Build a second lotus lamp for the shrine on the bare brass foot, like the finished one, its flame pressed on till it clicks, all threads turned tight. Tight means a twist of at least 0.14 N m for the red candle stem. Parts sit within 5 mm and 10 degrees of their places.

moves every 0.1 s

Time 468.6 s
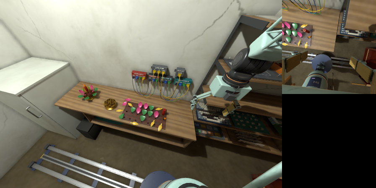C545 R606626336500600500597500474176e576446275 E515545

hold
B500500503
B500499511
B500498522
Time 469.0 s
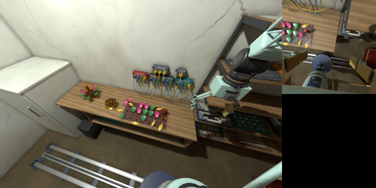C545 R606626336500600500597500474176e576446275 E515545

B500497534
B500497545
B500496554
B499495563
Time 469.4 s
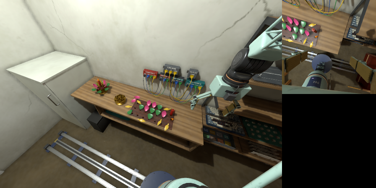C545 R606626336500600500597500474176e575446275 E515545

B499494570
B499493576
B499493581
B498493583
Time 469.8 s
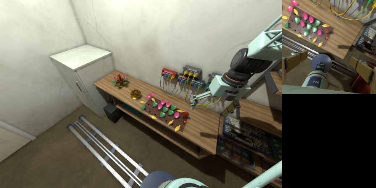C545 R606626336501600499597499474176e577446275 E515545

B497494583
B497494582
B497494580
B497494577
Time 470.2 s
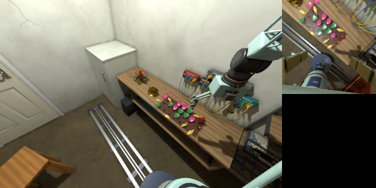C545 R606627336501600499597499475176e576446274 E515545

B497495571
B497496563
B497497554
B497497545
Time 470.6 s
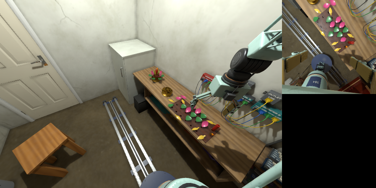C545 R606626336501600499597499474176e576446275 E515545

B498498535
B499499523
B500499512
hold
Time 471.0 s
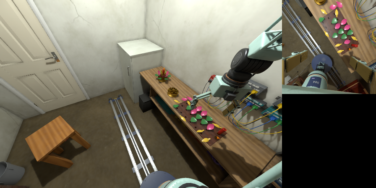C545 R606626336501600500597499474176e575446275 E515545

hold
hold
hold
hold
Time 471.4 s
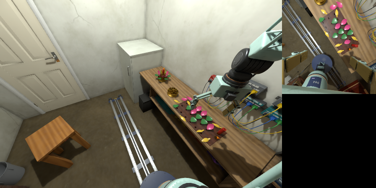C545 R606626336500600500597500474176e576446275 E515545

R500502500
R500507500e500507500
R500513500e499514499
R500519500e499520498
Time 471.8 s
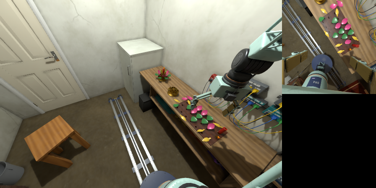C545 R606627336500600500597500474176e576445275 E515545

R500523500e500522501
R500528500e502524505
R500526500e501523504
R500523500e500522501
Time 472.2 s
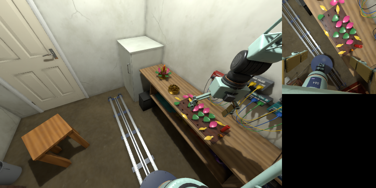C545 R606628336500600500597500474176e576445276 E515545

R500521500e499521499
R500522500e500522500
R500521500e499522499
R500521500e499522499
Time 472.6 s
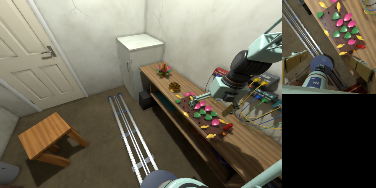C545 R606628336500600500597500474176e576445276 E515545

R500521500e499522499
R500522501e500522500
R500522500e500522501
R500522500e500521500
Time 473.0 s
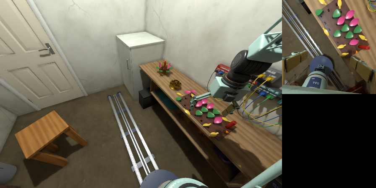C545 R606628336500600500597500474176e576445276 E515545

R500521500e500521499
R500520500e499521499
R500521500e499521499
R500519500e499521498
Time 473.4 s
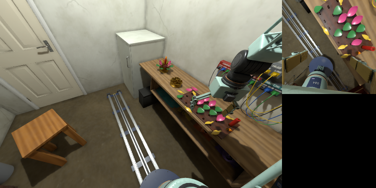C545 R606628336500600500597500474176e576445276 E515545

R500515500e497519494
R500508500e497512495
hold
hold
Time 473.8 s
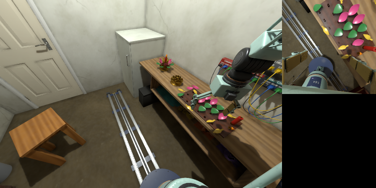C545 R606626336500600500597500474176e575446274 E515545

hold
hold
hold
E492498
E468492
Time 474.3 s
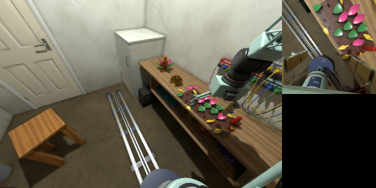C545 R606626337500600500597500475176e575446275 E514545

E435484
E404476
E389472
E395473
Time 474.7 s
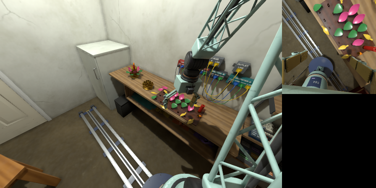C540 R559628368500600500599500512176e553448299 E493540

E421480
hold
hold
hold
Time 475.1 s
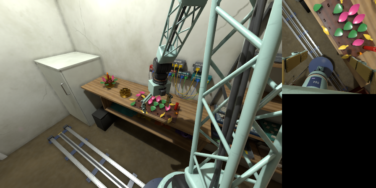C537 R528629376500600500594500533176e537449308 E480537

hold
hold
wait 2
R499493502
R496486505
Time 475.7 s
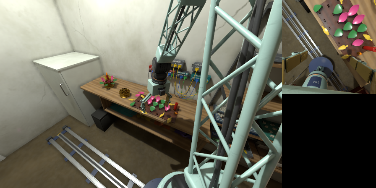C537 R527628377500600500594500533176e537449308 E480537

R490479513500501500500
R482478524500503500500
R474480535500505500500
R468483543500508500500
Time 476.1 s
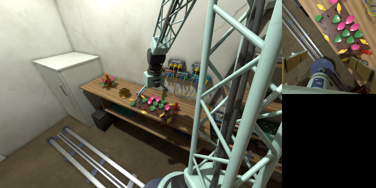C536 R521620386500600500596500529176e535448307 E480537

R464488548500511500500
R462490551500513501460
R462491552500514501460
R461491553501515501460
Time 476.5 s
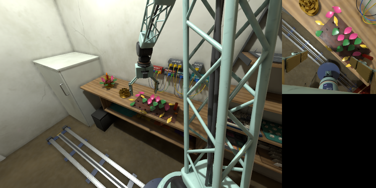C537 R504614408501600498600499509173e528454319 E480537

R461491552502515501500
R461491552502515501460
R462491552502515502460
R461491553502515502460
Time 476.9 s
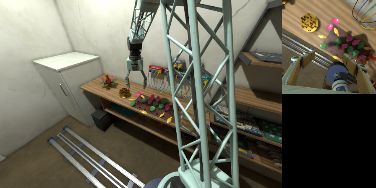C537 R488610429501600498599498487117e520462334 E480537

R461492553502514502460
R461492553502514501460
R461492553502515501468
R461491552502515501500
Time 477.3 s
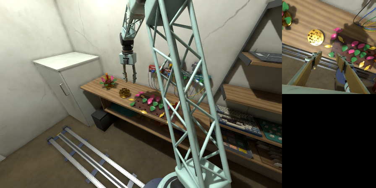C537 R473606450501600498594498467064e511473349 E480537

R462493552502514501500
R462495551503512501500
R466500545503508501500
R472505538502505502500
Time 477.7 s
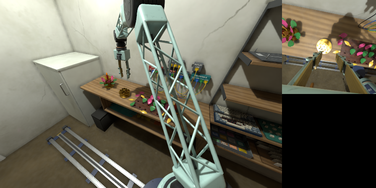C537 R459604469502600498589498454064e501488364 E480537

R481514528
R487519519502501501500
R493519509
R497515504
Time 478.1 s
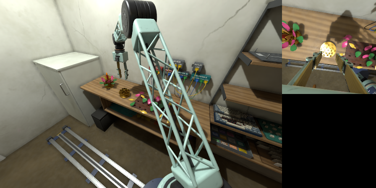C537 R454611476501600499588498452064e497497371 E480537

R500509500
R500505500
hold
hold
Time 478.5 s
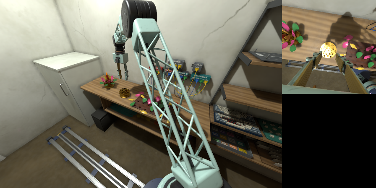C537 R454613476501600500588499452064e497497371 E480537

hold
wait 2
R502494499
R505488498
R514484493
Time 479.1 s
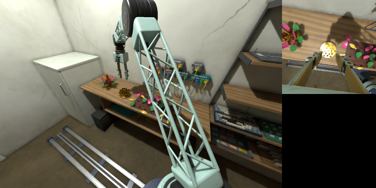C537 R454611476501600500588499452064e498495370 E480537

R523486488
R535492482500498500500
R543497479500497500500
R550504475499496500500
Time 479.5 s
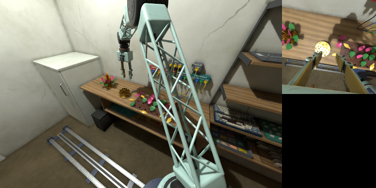C537 R467607469500600501589500454064e506485363 E480537

R554507473499495500475
R556509472499493500500
R556509472499492499500
R556509472499492499500
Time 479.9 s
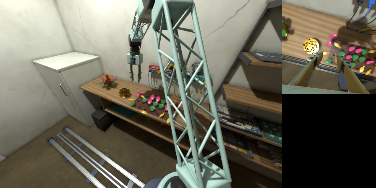C537 R490610458499600501593502463049e518475354 E480537

R555509473499492499500
R556509472499492498500
R556510472498493498500
R556510472498493498500
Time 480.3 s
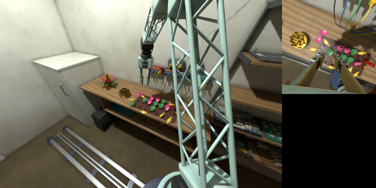C537 R513614446499600501596502473039e530467346 E480537

R556510473499492498500
R555509473499492498500
R556509472499492498500
R556510473499492498500
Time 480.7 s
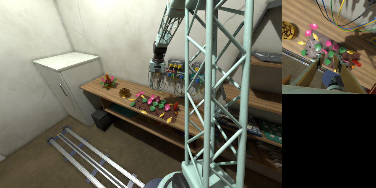C537 R535618434499600501599502484039e541463339 E480537

R555509472499492498500
R555509473499493498500
R555509473499493498500
R555511474499494498500
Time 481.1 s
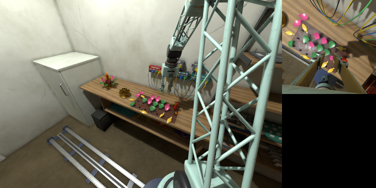C537 R555622424498600501600502494039e551460334 E480537

R553513474499495498500
R548515477499496498500
R540518480499497498500
R529522487
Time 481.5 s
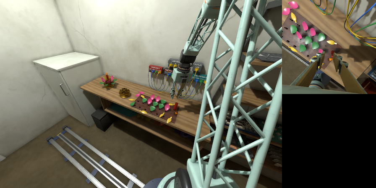C537 R577628413498600501600502502039e561459331 E480537

R518523492
R509519497
R503514499499500498500
R500507500
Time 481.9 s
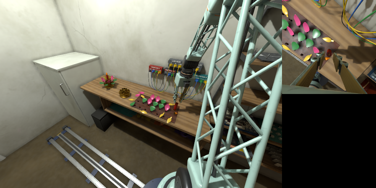C537 R583636410499600500600501502039e564462336 E480537

R500504501
hold
R500501500
hold
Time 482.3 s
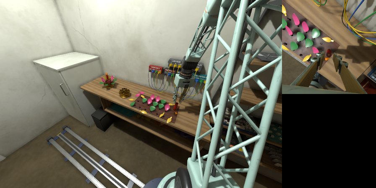C537 R583637411500600500600500502039e564463337 E480537

hold
hold
R500501500
R500504500
R500506500
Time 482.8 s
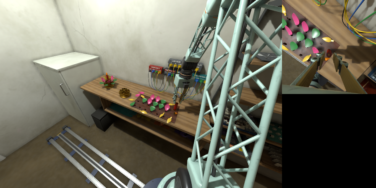C537 R583638411500600500600500502039e564463337 E480537

R500506500
R500506500
R500506500
R500506500
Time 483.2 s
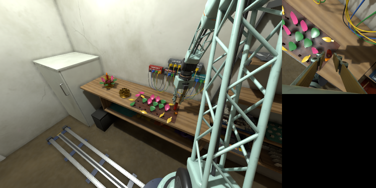C537 R583641410500600500600500502039e565464339 E480537

R500505500
R500505500
R500506500
R500506500
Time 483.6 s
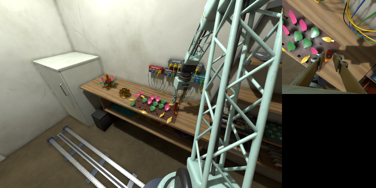C537 R583643411500600500600500502039e565465341 E480537

R500507500
R500506500
R500506500
R500505500
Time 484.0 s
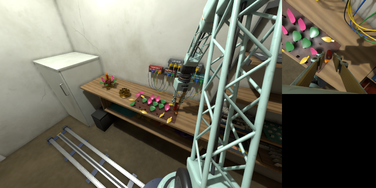C537 R583646411500600500600500502039e565466342 E480537

R500505500
R500504500
R500503500
hold
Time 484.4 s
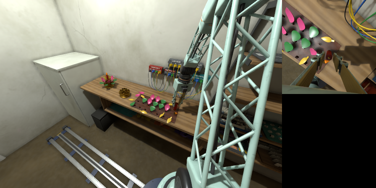C537 R583647411500600500600500502039e566467344 E480537

hold
hold
R500500500500500500483
hold
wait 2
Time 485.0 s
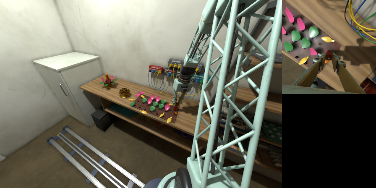C537 R583647411500600500600500502026e566467344 E480537

hold
hold
R500500500500500500494
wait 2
R500494500
R499487500
R497478501500499500500
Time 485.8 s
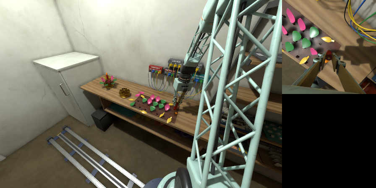C537 R582645410500600500600500502026e565466342 E480537

R494473503
R489470505499498500500
R484470508500497500500
R477473512500495500500
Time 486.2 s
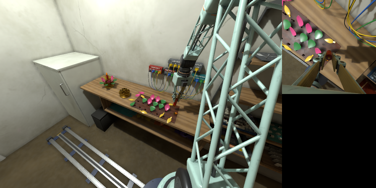C537 R578633412500600500600500505026e561461335 E480537

R472475514500494501500
R468479516499492501500
R465483517500490501500
R459485520500487501500
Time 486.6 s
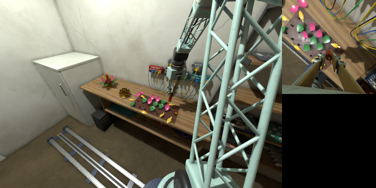C537 R566624419501600499599499516026e554460333 E480537

R454486522501485501500
R450489524500484501500
R448491525500483502500
R446494527500482502500
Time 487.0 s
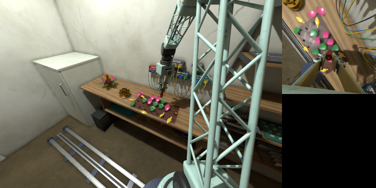C537 R546619428502600499593499537026e544461337 E480537

R444495527501481502500
R443496528501481502500
R443498528501481502500
R443499528501481502500
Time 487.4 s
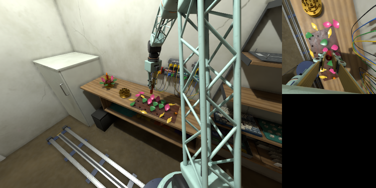C537 R526617438502600499581499558026e534466344 E480537

R443500528501482502500
R443499528501482502500
R443499528501481502500
R444500528501481502500
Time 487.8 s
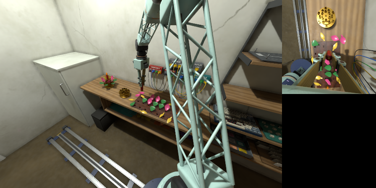C537 R503617450502600498563500577026e522473353 E480537

R444500528501481502500
R443500528501482502500
R443499528501483502500
R445501527502485502500
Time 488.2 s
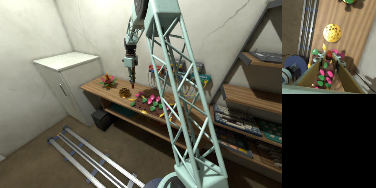C537 R479616461501600498541501591026e509483362 E480537

R447503527502488502500
R452507524502492502500
R460512520501494502500
R472518514
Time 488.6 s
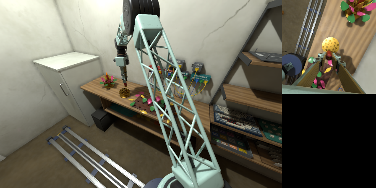C537 R457618472501600498525501597026e498495370 E480537

R483521509
R492519505
R498515502
R501508500
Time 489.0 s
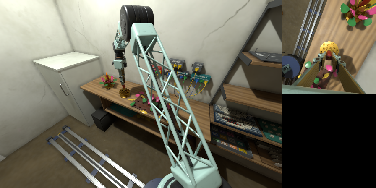C537 R452626475500600499524501597026e495500373 E480537

R501504500
hold
hold
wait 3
R501500500
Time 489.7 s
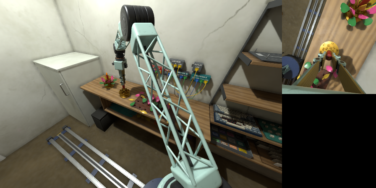C537 R452627475500600499524501597026e495500374 E480537

R502501500500499499500
hold
R500502500
R500504500
